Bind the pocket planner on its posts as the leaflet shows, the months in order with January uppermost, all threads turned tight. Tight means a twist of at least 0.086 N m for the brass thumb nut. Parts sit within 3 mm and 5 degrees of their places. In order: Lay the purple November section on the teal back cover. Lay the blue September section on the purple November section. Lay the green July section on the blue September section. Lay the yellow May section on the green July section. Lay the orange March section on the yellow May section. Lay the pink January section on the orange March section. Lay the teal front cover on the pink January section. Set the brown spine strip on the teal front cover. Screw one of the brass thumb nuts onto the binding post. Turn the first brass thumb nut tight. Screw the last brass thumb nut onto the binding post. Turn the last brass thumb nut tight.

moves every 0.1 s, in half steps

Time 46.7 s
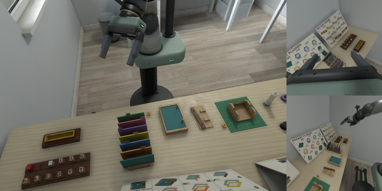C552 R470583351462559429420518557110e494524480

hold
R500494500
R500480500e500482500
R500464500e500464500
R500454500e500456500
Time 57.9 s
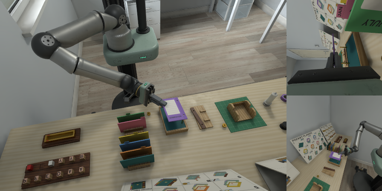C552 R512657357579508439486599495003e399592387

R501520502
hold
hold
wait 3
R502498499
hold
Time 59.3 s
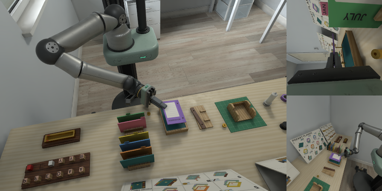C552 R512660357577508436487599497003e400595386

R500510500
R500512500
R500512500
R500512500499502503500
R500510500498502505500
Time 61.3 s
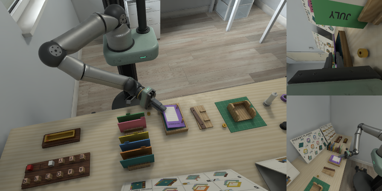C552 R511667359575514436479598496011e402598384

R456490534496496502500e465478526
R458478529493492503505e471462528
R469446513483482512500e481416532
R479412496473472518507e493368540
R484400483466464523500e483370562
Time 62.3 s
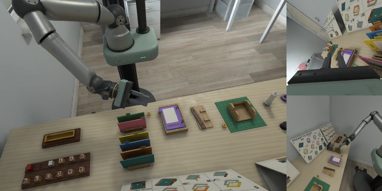C552 R492640351594521474467570436020e391561407

R449506437465460526500e523492482
R446508436465460526500e526498474
R446510436463462525500e536498467
R446510436463462525500
R445510434464460527500
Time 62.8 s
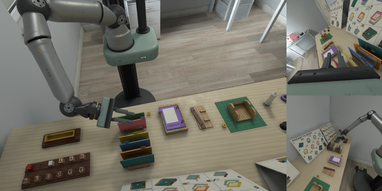C552 R477642333592539499484536408020e399560400

R445510434464460527500
R449512437465464524500
R452516440466466523500
R464524448471470519500
R481530460479476516500
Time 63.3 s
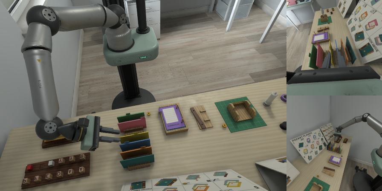C552 R465646318581558512509507401020e408567389

R498540475485484511500e526526474
R514548487490490507500e523522477
R513538494e514514487
hold
hold
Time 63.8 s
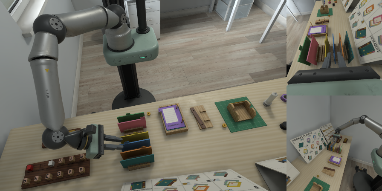C552 R466655314576563513517500401020e413572384

R502500499
hold
R512508502
R524520505
R529524507
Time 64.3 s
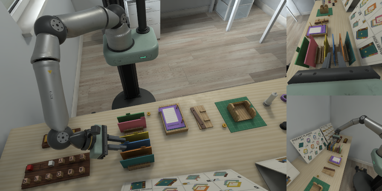C552 R469657315576563513517500401020e413573384

R524522505
R517514504
R509508500500500500480
R504502500
hold
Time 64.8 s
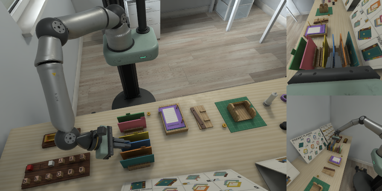C552 R473660316576563513517500401003e414575383

hold
hold
R500480500
R502452499
R505420502
R510398502
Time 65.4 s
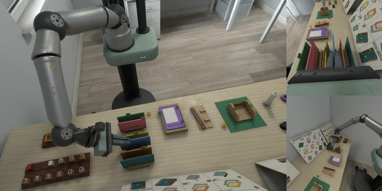C552 R474650316576563513517500401003e415568385

R516394506502502499500e514434527
R520402511505506496500e514440527
R528424519513512490500
R532450528521520484500
R537478536528526479500
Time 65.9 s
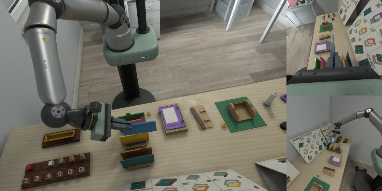C552 R480628320581557511508509401003e416554393

R540498542533532475500
R541508545536536473500
R541510545538536473500
R541512545538536473500e450516521
R540512546536536473500e440528524
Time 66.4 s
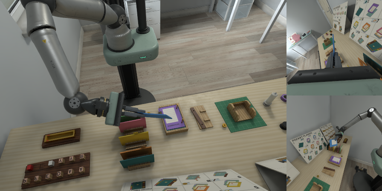C552 R491629332594534498482543412003e406554399

R539512544536536473500
R539512544536536473500
R538512542536536473500
R536514543536536473500e439574515
R534518538535534474500e442592512
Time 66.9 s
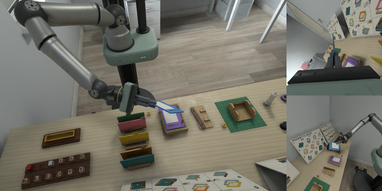C552 R502632344595515473471576441003e389569404

R531522537534532477500e462584503
R528528536532530478500e497544484
R526536530531528480500e532506462
R520542522527526482500e541504454
R517546519523526483500e544512450
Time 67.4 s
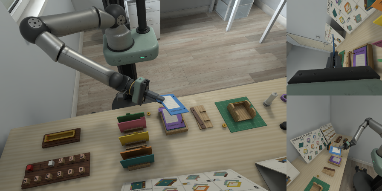C552 R509641353587507451477594474003e389580398

R514552518522524486500e541530454
R513556516522522486500e543536453
R509558511518518486500e540546457
R508562508517516488500e542548460
R504546505512510493500e532532473
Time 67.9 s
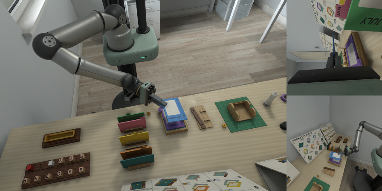C552 R512657357577508436487599496003e401591386

R502520504e517512488
R498504501500502500500
hold
hold
hold
R500502500
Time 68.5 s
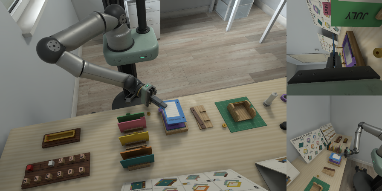C552 R512659357575508434488599498003e403593385

R500506500499500503500
R500510500
R500510500
R500510500
R500510500
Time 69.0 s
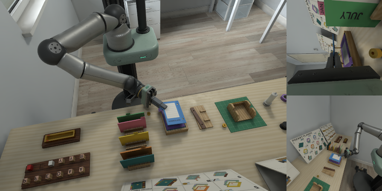C552 R513661357575508434487599498003e403595384

R500510500499500503500
R500512500500500504500
R500512500500500504500
R500512500499500507500
R500510500499500507500
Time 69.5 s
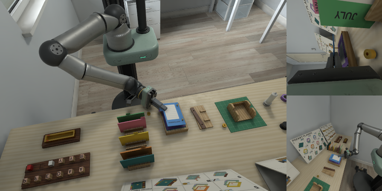C552 R513664357575511434483598497003e404596383

R500510500500500504500
R500510500500500504500
R500512500498500505500
R500508500500500504500
hold
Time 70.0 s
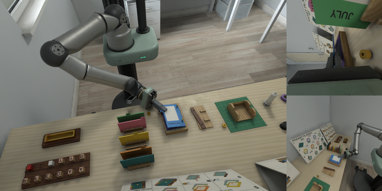C552 R513667357574514434478598496003e406596382

R500500500
hold
R500500500500500500510
R500500500500500500508
hold
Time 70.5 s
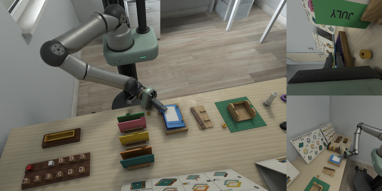C552 R513667357574514434478598497011e406595382

R486500513
R467500530
R457490536496496502500
R460478533492492506505e472460525
R467452521483482512500e484418529
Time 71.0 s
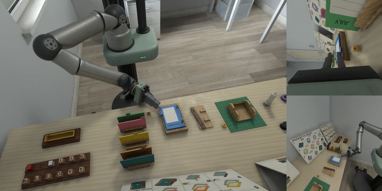C552 R504665364576514436476597493016e399591387

R479424507473470518503e485378541
R481412497468462522500e467386569
R478420494465460526500e444416587
R467440488464460527500e440450587
R458460483464460527500e451468573
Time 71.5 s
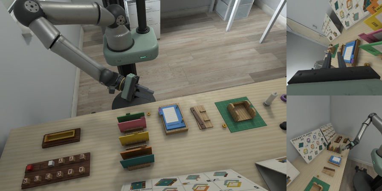C552 R497644363591517463465580451019e389566405

R448480477464460527500e481466547
R443494474465460526500e509458520
R442502477466460528500e526458504
R440504478464460527500e525466498
R441504475464458527500e527472493
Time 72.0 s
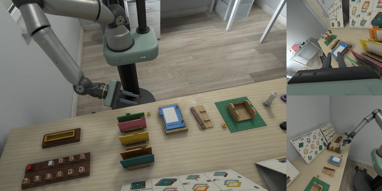C552 R482643357594531487471552420019e390556412

R441504473466458528500e532472488
R439506474466460528500e534474488
R439504474465460526500e531480487
R441506473465462526500e525486487
R448510475467464525500e520492487
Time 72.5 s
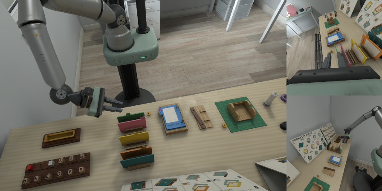C552 R464644349583556508500515401019e398550409

R458518479472468521500e517498484
R475526482479476516500
R493538490485484511500e515510478
R510548498490490507500e515516474
R513536501495494504500e507514482
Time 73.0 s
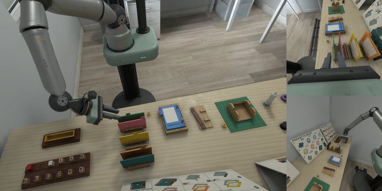C552 R460653346574566513517500401019e402552403

R504514500e501506493
R500502500
hold
hold
R510508502
R523522503
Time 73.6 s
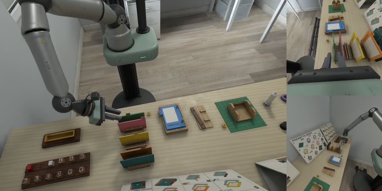C552 R462655346573567513517500402019e402553402

R528526503
R524522505
R517514504
R510508502500502500481
hold
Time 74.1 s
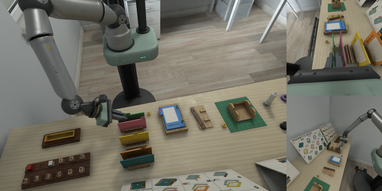C552 R467660347573567512517500401003e403556399

R500500500500500500500
hold
hold
R502482499
R502454499
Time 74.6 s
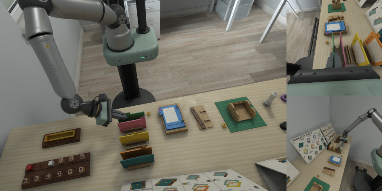C552 R468657347573567513517500401003e403555400

R504424500
R512406502e527436536
R519404505503502497500e528440536
R527414506508508494500e522454532
R532442508517516488500e509478520
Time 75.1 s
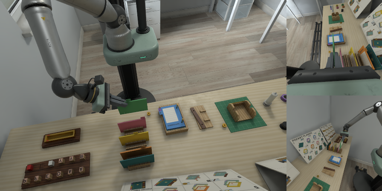C552 R471636348575565512514502401003e409540409

R540474511524524481500e493502505
R542498512531530476500
R544508511535534474500
R547514512536534473500
R547516512536534473500
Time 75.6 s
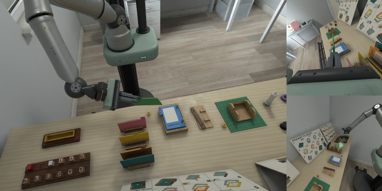C552 R485635352590543504488534407003e404545408

R546516511535536474500
R543516510535536476500e466542491
R542516510535536476500e464548492
R543516510535536474500e456562493
R543516508535534474500
